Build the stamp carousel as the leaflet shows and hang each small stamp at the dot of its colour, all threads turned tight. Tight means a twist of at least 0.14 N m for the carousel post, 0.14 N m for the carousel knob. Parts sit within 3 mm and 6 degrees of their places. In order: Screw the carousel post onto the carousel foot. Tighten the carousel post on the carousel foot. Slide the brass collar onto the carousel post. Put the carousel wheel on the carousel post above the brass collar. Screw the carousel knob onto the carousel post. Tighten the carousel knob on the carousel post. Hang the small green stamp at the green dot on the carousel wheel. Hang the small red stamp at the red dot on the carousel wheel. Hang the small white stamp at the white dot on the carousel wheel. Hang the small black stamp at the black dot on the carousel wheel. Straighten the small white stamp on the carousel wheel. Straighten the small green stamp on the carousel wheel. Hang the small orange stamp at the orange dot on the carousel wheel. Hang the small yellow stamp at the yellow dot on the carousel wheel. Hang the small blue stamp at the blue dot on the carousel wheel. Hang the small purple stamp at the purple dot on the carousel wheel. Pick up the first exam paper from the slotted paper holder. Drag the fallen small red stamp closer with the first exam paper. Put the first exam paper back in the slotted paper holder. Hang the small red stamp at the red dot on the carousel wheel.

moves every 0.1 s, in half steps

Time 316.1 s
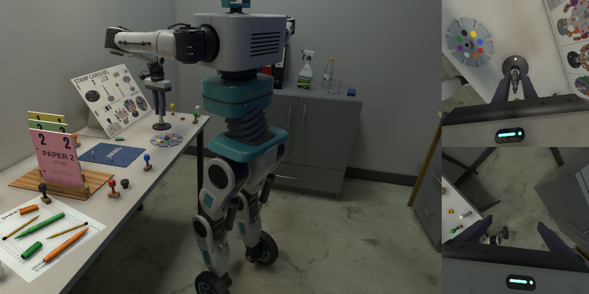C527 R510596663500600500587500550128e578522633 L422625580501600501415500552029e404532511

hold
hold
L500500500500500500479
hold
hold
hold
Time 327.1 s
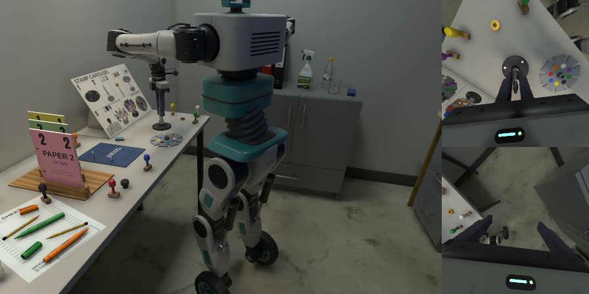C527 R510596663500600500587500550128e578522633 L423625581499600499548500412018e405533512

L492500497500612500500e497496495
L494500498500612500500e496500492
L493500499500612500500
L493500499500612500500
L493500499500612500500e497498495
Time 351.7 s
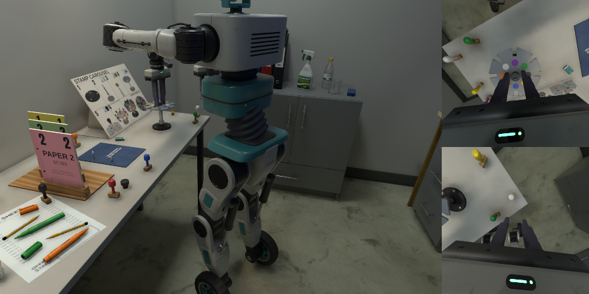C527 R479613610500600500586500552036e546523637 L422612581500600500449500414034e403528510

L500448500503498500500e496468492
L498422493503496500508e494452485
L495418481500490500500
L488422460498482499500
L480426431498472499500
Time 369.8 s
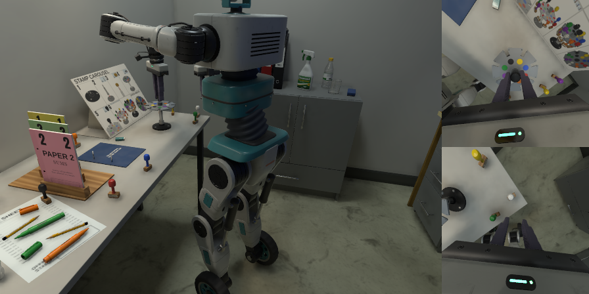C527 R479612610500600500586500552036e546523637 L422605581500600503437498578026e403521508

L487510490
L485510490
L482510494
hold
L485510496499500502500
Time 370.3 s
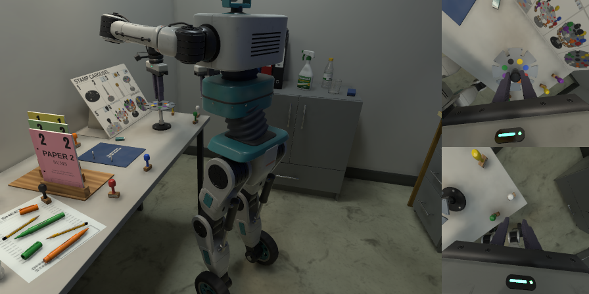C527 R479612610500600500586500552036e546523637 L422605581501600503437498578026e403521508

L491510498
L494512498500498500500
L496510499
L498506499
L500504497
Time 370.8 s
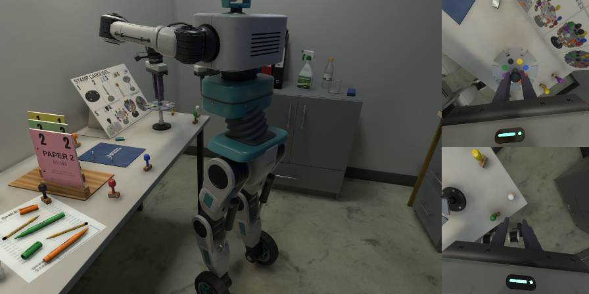C527 R479612610500600500586500552036e546523637 L422605581502600503437499577026e403522508

L501504498
L501506498
L506506499
L510508497
L508508496
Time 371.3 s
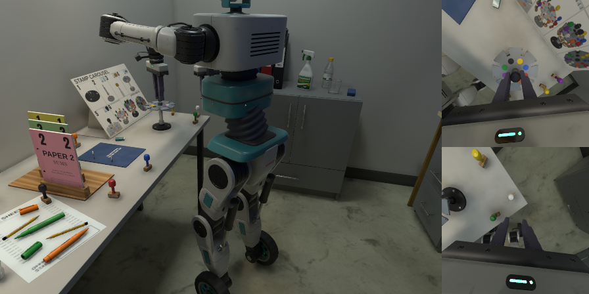C527 R479612610500600500586500552036e546523637 L423605581500600503436498577026e403521508

hold
L507508495
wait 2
L507510495
L505510497
L502510497
hold
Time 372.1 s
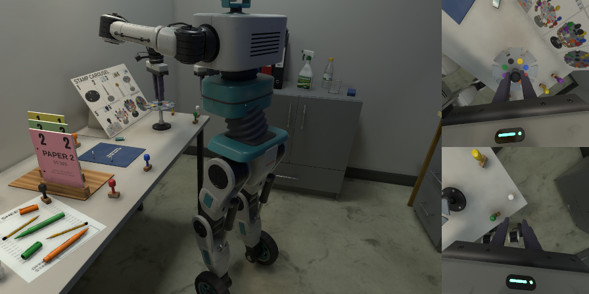C527 R479612610500600500586500552036e546523637 L423605581501600503437498577026e402522508

L501508498
L502508501
L500508503
L498508503
L498508506
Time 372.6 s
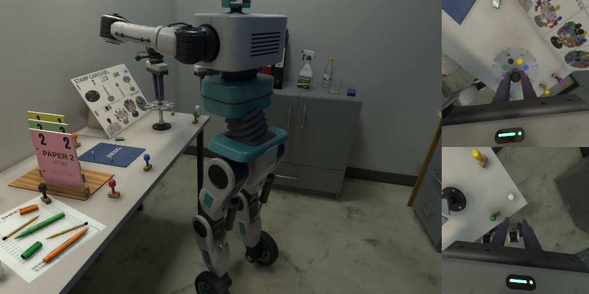C527 R479612610500600500586500552036e546523637 L422605581501600502437499577026e403522508

L499508507
L501508508
L499508512
L502508514
L502506514
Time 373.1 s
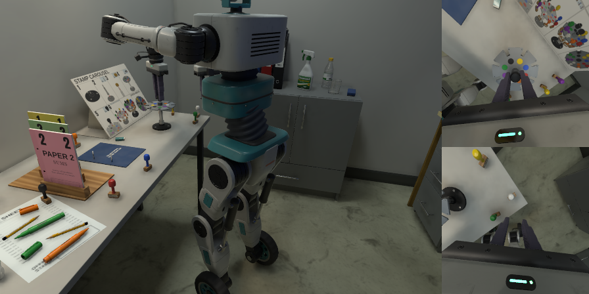C527 R479612610500600500586500552036e546523637 L422605581501600501437500577026e403522509

L499502502500500500500
hold
hold
hold
hold
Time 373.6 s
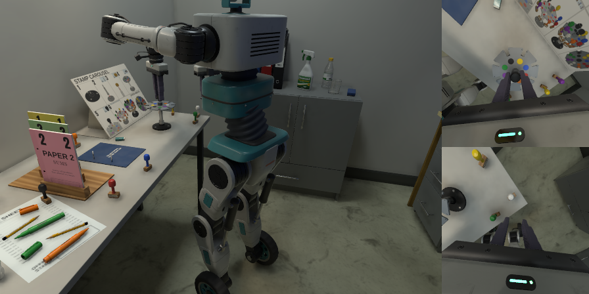C527 R479612610500600500586500552036e546523637 L422605581501600501437500577026e403522509

L500502503500548500500
L500502503500594500500
L500502503501612498500e500506500
L500502503501614498500
L499502502500614500500
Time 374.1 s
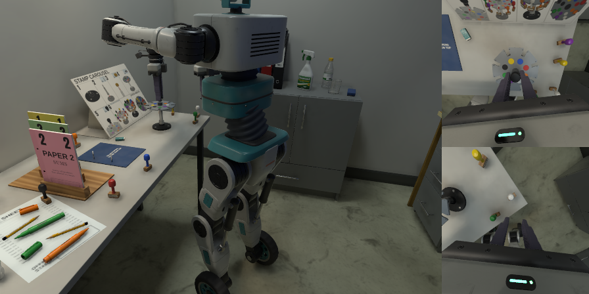C527 R479612610500600500586500552036e546523637 L422605581502600499518501598026e403524510

L500502500502614501500e500506503
L500502500500614500500
L500502500500614500500e502502504
L497502500500614500500
L497502500500614500500
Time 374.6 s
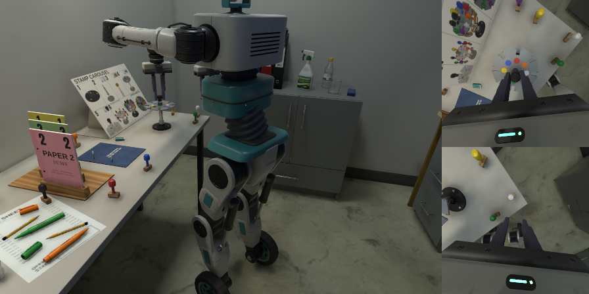C527 R479613610500600500586500552036e546523637 L422605581501600498591500541026e404525510

L497500500500612500500e500502500
L497500500500612500500
L497500500500612500500
L496500499500612500500e498500496
L494500501500612500500
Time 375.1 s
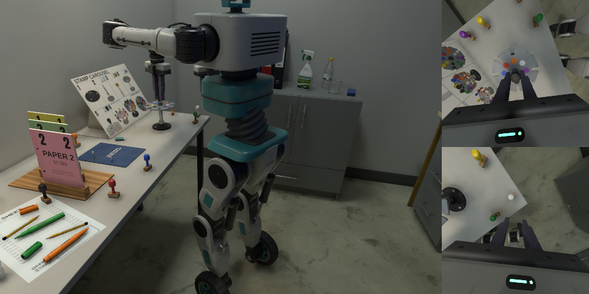C527 R479612610500600500586500552036e546523637 L422605581499600499573500432026e403526510

L494500501500612500500
L494500501500614500500e498500496
L494500501500614500500
L496500502502612501500
L495500503502612501500e498498496
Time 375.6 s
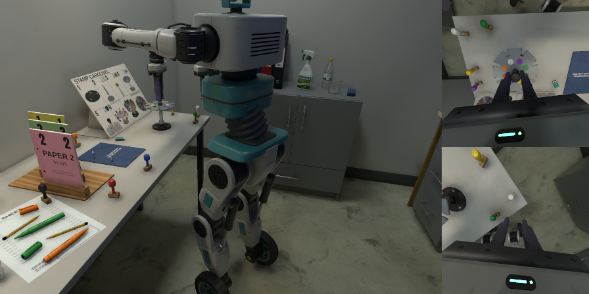C527 R479612610500600500586500552036e546523637 L422605581499600500476500403026e403527509

L495500503502612501500
L495500503502612501500
L496500505502612501500e498500496
L496500505502612501500
L496500505502612501500
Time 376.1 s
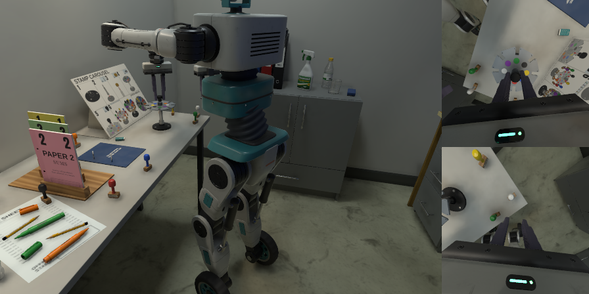C527 R479612610500600500586500552036e546523637 L422605581500600501407500464026e403527508

L496500505503604500500
L496500505503566500500e500496500
L496500505502524501500
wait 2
L500500500500500500500
hold
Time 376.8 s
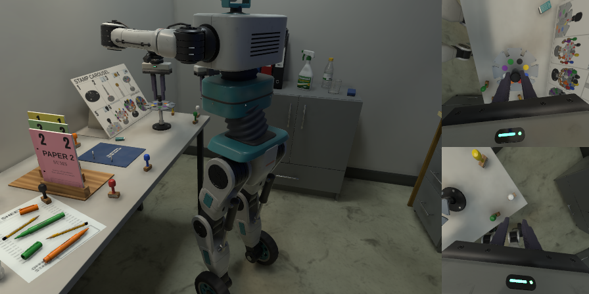C527 R479612610500600500586500552036e546523637 L422605581500600501401500514026e402527508

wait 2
L499500502500498500511
hold
L499500502500500500500
hold
L500500500500482500500
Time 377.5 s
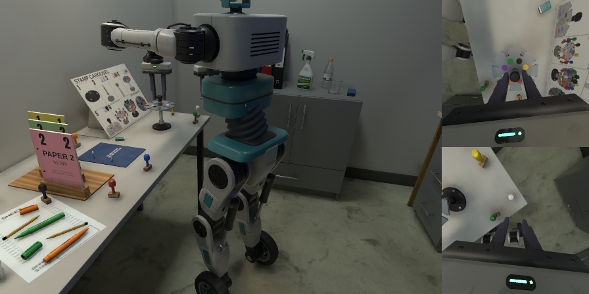C527 R479613610500600500586500552036e546523637 L422605581500600501401500514037e402527508

L499500502502438501500
L499500502502404501500
L500500500500390500500e502492501
L500500500500388500500
L500500500500388500500
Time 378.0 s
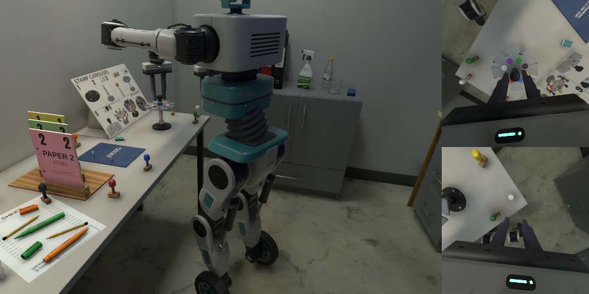C527 R479613610500600500586500552036e546524637 L422605581499600501417500444037e403527509

L500500500500388500500e502496501
L500500500500388500500
L500500500500388500500
L498500499500388500500e502498504
L498500499500388500500
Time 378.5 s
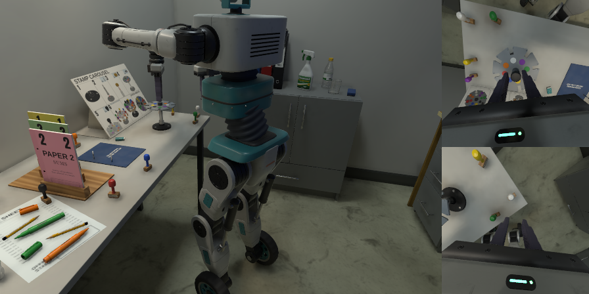C527 R479612610500600500586500552036e546523637 L422605581498600500518500402037e403526509

L500500500500390500500e502492501
L502500501500390500500
L500498500500388500500
L501500498500388500500e502496504
L500502500500388500500
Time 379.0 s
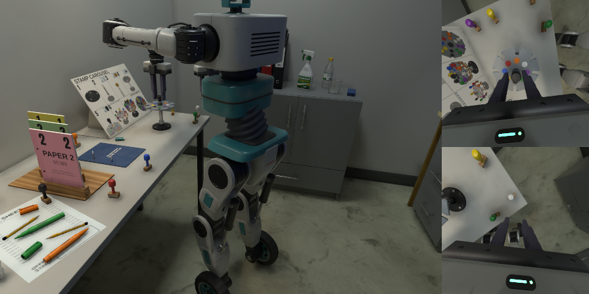C527 R479613610500600500586500552036e546523637 L422605581499600498594500467037e404525510

L502500501500388500500
L500500500500388500500e500498500
L500500500500388500500
L500500500500388500500e500492497
L500500500501390498500
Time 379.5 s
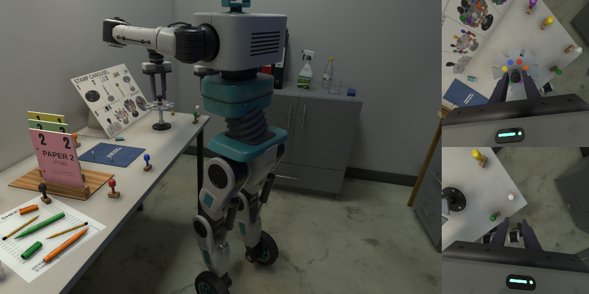C527 R479613610500600500586500552036e546523637 L422605581501600499575500566037e404524510

L500498500500390500500
L500500500500388500500e500492500
L502502501500388500500
L502500501500388500500
L500500500500388500500e500490497
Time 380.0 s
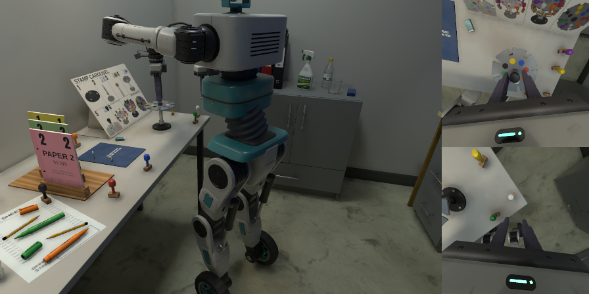C527 R479613610500600500586500552036e546523637 L422605581501600500480500598037e403523510

L500500500501388498500
L500500500501388498500
L500500500500406500500e502490501
L500500500500450500500
L500498500500486500500
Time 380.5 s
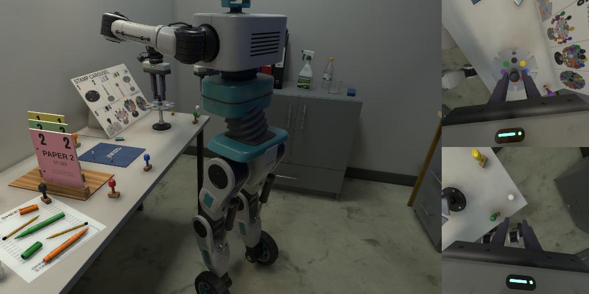C527 R479613610500600500586500552036e546523637 L422605581501600501413500550037e403520509

hold
hold
L500500500500500500481
hold
hold
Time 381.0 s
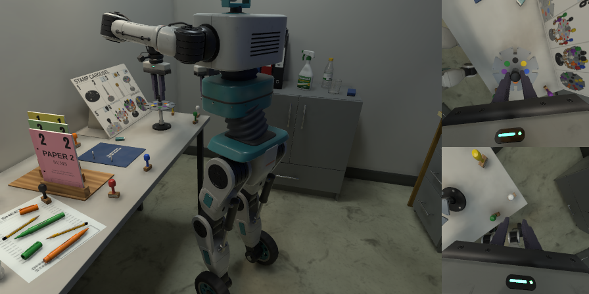C527 R479612610500600500586500552036e546523637 L423605581501600501413501549027e403520509

hold
L496500502500518500500
L498502503502560501500
L496502502502596501500
L496502502500610500500e502504504
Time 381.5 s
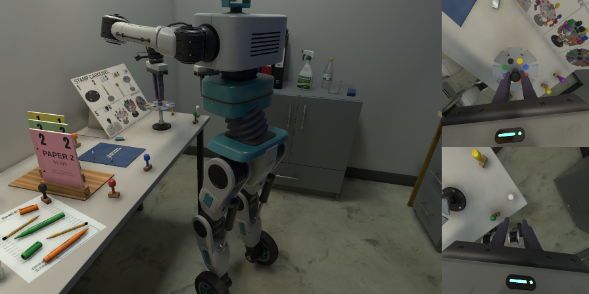C527 R479612610500600500586500552036e546523637 L423605581502600500447501585026e403522509

L496502502502614501500
L496502502502614501500
L496502502502614501500
L496502502502614501500e500504500
L496502502502612501500
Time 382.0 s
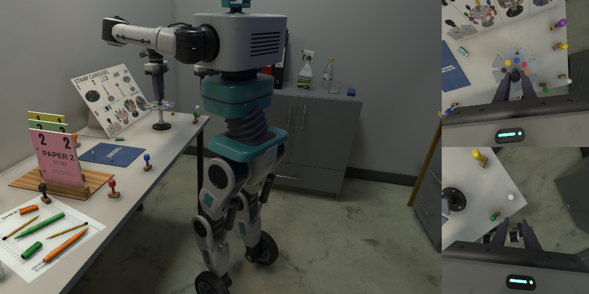C527 R479612610500600500586500552036e546523637 L423605581502600499548500588026e403524510

L496502502502612501500
L496502502502614501500e500504500
L496502502502614501500
L498502503500612500500
L498502503500612500500e500502497
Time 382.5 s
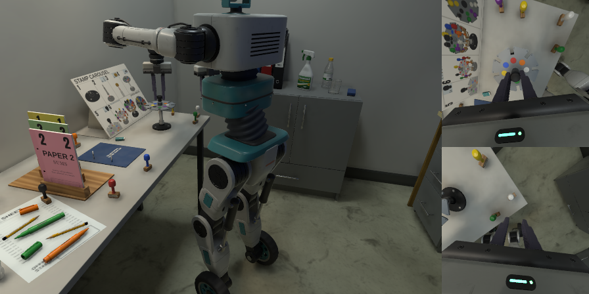C527 R479612610500600500586500552036e546523637 L422605580500600498600500502026e404525510

L498502503501614498500
L498502503501614498500e498500496
L498502503500614500500
L498502503500614500500
L498502503501614498500e498502499
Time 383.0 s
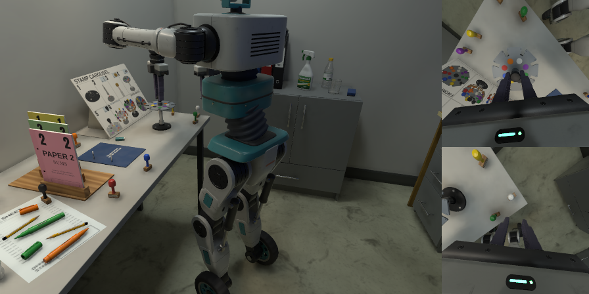C527 R479612610500600500586500552036e546523637 L422605581498600499551500414026e404526510

L498502503501614498500
L498502503500612500500
L498502503502612501500
L498502503502614501500e498498496
L498502503500614500500
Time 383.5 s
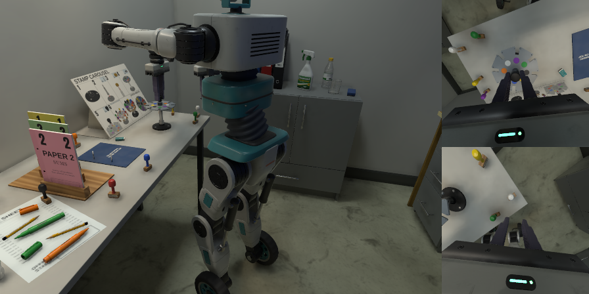C527 R479613610500600500586500552036e546523637 L422605581499600501460500409026e403526509

L498502503500614500500
L498502503502612501500
L498502503502612501500e498500496
L498502503500614500500
L498502503500596500500
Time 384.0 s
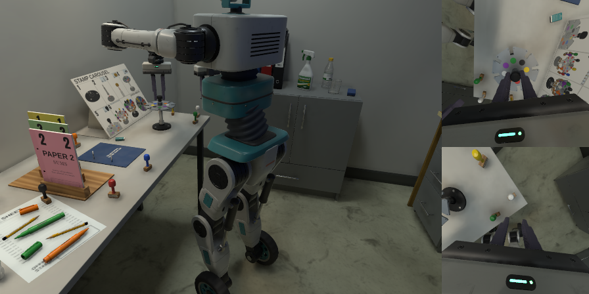C527 R479612610500600500586500552036e546523637 L422605581500600501401500490026e403527508

L498502503502552501500
L498502503503516500500
hold
L498502503500502500500
hold
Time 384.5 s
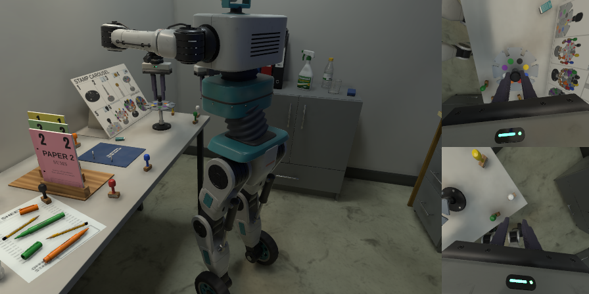C527 R479612610500600500586500552036e546523637 L422605581500600501401500513026e402528508

hold
L500500500500500500500
hold
hold
hold
L499500502500500500511
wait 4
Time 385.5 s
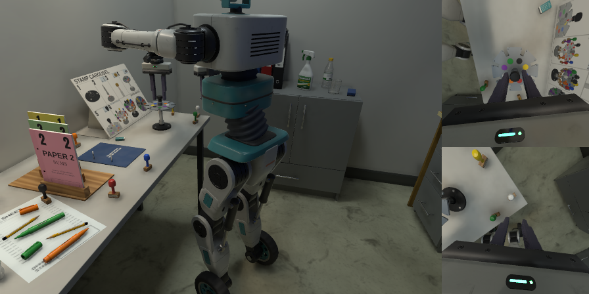C527 R479613610500600500586500552036e546523637 L422605581500600501401500513037e403528508

hold
L500500500500490500500
L500502500500448500500
L497502500502408501500
L497502500502392501500e500498500
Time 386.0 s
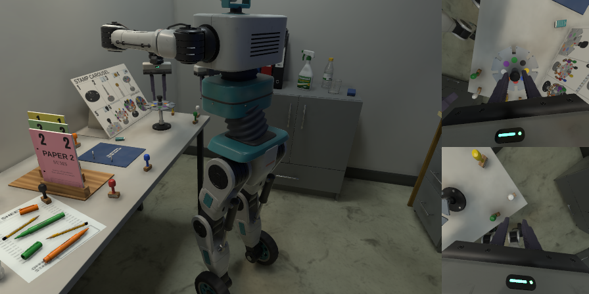C527 R479612610500600500586500552036e546523637 L422606581499600502406500467037e402528508

L498500499500390500500
L500500500500388500500e502494501
L500500500500388500500
L500500500500388500500e502494501
L500500500500388500500
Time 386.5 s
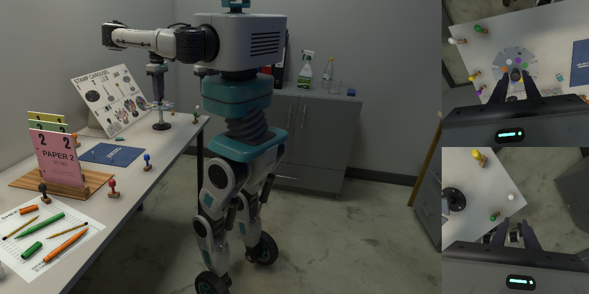C527 R479612610500600500586500552036e546523637 L422606581498600500482500402037e403527509

L500500500500388500500
L500500500500388500500e502498501
L498500499500388500500
L501500498500390500500e502494501
L501500498500390500500
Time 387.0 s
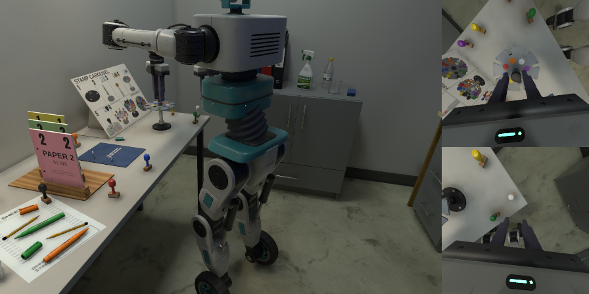C527 R479613610500600500586500552036e546524637 L422606581499600499576501435037e403527510

L500500500500388500500
L502500501500388500500e502498504
L503500500500388500500
L501500498500388500500e500496500
L500502500501388498500
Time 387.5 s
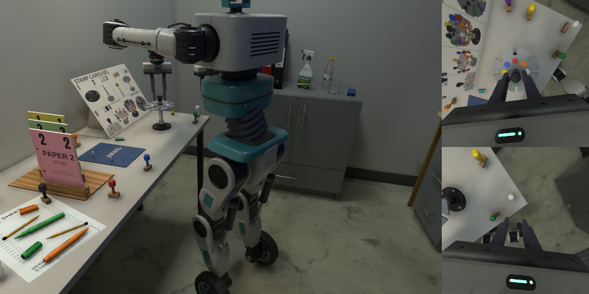C527 R479613610500600500586500552036e546523637 L422606581500600498594501535037e404526510

L499500502501388498500e498496496
L500500500500390500500
L500498500500390500500
L502500501500388500500e500490497
L500500500500388500500
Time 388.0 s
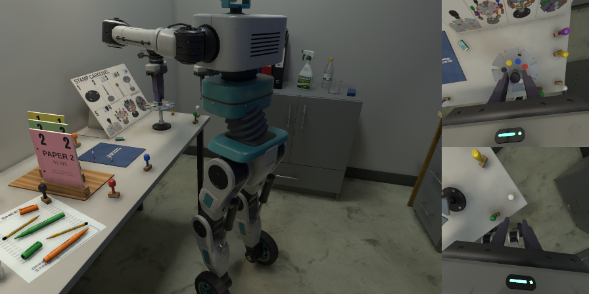C527 R479613610500600500586500552036e546523637 L422606581501600499516500599037e403525510

L500498500500388500500
L500500500501388498500
L500502500501388498500e498492496
L500500500500388500500
L499500502500400500500
